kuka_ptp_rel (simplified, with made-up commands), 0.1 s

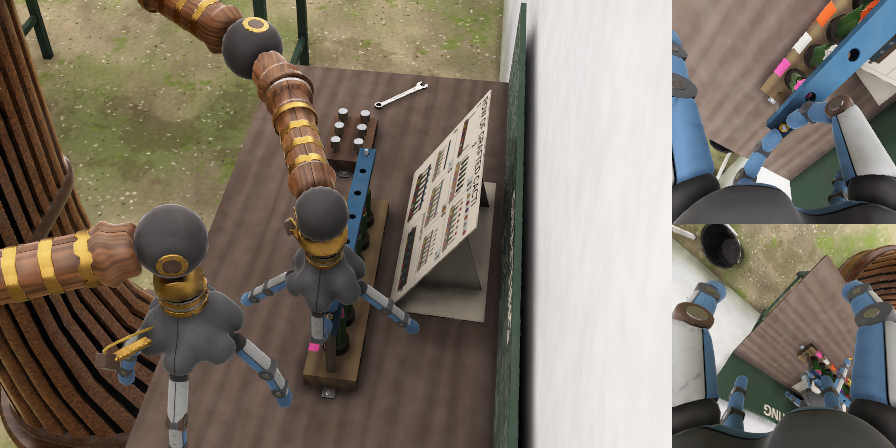R joints 86 94 -82 104 96 -97 -71, 557 -594 380, 0 0 -100, 0 100 0, 195, tips 0 -110 179, 109 0 179, 0 109 179, -109 0 179. L joints -22 80 -84 47 -103 92 155, 672 -303 185, 0 10 -99, 5 99 10, 18, tips 0 19 163, 146 0 158, 0 -19 163, -146 0 158. Torso joints 415. Base. Camera 858 -1196 1328, -13 69 -71, 99 17 -2

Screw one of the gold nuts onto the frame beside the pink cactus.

L: PTP_REL {A1 -0.18, A2 0.00, A3 0.12, A4 -0.47, A5 0.20, A6 0.07, A7 0.21}
L: GRIP(18.3)
